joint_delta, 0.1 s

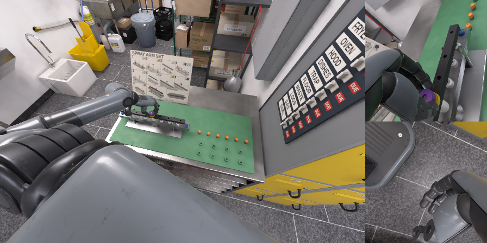R joints -37 12 -8 78 11 -55 -5, 13 -337 701, -78 0 -63, 63 1 -78, 32, tips 17 23 124, 26 71 125, 6 71 124, -15 71 121. L joints -34 64 7 123 70 -42 -19, 395 402 1030, 1 0 -100, -87 49 -1, 20, tips 17 -28 123, 25 -63 124, 6 -65 124, -13 -42 57. Torso joints 877. Base. Head 31 57. Camera 107 36 1619, 47 27 -84, 51 -86 0

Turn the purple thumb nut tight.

R500500500502499497501499t500500500i500500499m500499500r500500500 L587554482412755401159485t501480494i499506498m500508497r500500500
